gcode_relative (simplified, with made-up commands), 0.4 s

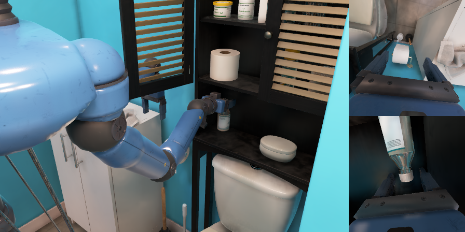R 844 -53 1033, 98 5 -20, -5 100 0, 67. L 682 216 952, 0 0 -100, 0 100 0, 94. Camera -233 -682 1576, 68 58 -45, 64 -77 -2

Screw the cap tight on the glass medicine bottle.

T1 G91 G1 X6.4 Y0.4 Z-57.5 A-0.4 B8.4 C0.0 S67.2
